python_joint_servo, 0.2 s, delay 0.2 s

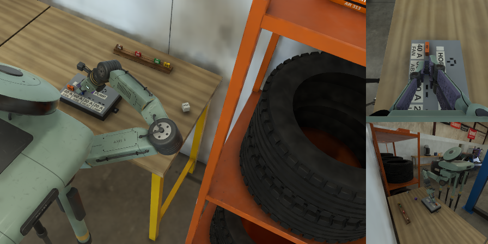R joints 67 107 -80 134 128 -50 150, 555 175 81, -1 63 -78, 100 2 0, 8. Torso joints 618. Base. Camera -201 -571 1234, 57 21 -80, 45 -89 9
arm.servo_j([1.166, 1.873, -1.389, 2.342, 2.234, -0.871, 2.612])
arm.gripper.move(0.008)
torso.move(0.618)
base.move(0.000, 0.000, 0.000)

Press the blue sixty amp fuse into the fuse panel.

arm.servo_j([1.155, 1.864, -1.437, 2.350, 2.197, -0.846, 2.612])
arm.gripper.move(0.001)
